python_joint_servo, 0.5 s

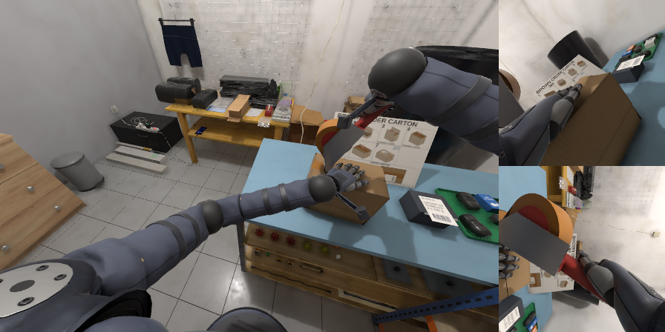R joints 101 32 -80 95 39 -99 12, 643 -219 1187, 26 -75 -60, 94 34 -2, 0, tips 65 97 78, 21 44 79, 5 44 76, -11 41 70, -28 43 67. L joints 50 0 -63 88 9 -60 41, 578 -177 927, 33 -22 -92, -76 51 -40, 29, tips 55 -104 74, 27 -144 97, 4 -153 102, -17 -145 97, -40 -123 85. Torso joints 679. Base. Head 17 43. Camera 129 25 1396, 70 22 -68, 30 -96 0
right.servo_j([1.756, 0.552, -1.394, 1.660, 0.681, -1.734, 0.209])
right.gripper.move(0.000)
right.move_thumb(0.065, 0.097, 0.078)
right.move_index(0.021, 0.044, 0.079)
right.move_middle(0.005, 0.044, 0.076)
right.move_ring(-0.011, 0.041, 0.070)
right.move_little(-0.028, 0.043, 0.067)
left.servo_j([0.873, -0.003, -1.096, 1.539, 0.164, -1.054, 0.710])
left.gripper.move(0.029)
left.move_thumb(0.055, -0.104, 0.074)
left.move_index(0.027, -0.144, 0.097)
left.move_middle(0.004, -0.153, 0.102)
left.move_ring(-0.017, -0.145, 0.097)
left.move_little(-0.040, -0.123, 0.085)
torso.move(0.679)
base.move(0.000, 0.000, 0.000)
head.move(0.300, 0.749)

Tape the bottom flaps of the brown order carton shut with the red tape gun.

right.servo_j([1.699, 0.742, -1.335, 1.734, 0.715, -1.623, 0.198])
right.move_thumb(0.064, 0.095, 0.080)
right.move_index(0.022, 0.043, 0.075)
right.move_middle(0.005, 0.044, 0.071)
right.move_ring(-0.011, 0.042, 0.067)
right.move_little(-0.029, 0.044, 0.065)
left.servo_j([0.778, 0.086, -1.131, 1.839, 0.089, -1.228, 0.770])
left.gripper.move(0.028)
left.move_index(0.027, -0.144, 0.096)
left.move_ring(-0.017, -0.145, 0.098)
left.move_little(-0.040, -0.123, 0.086)
torso.move(0.678)
head.move(0.298, 0.749)
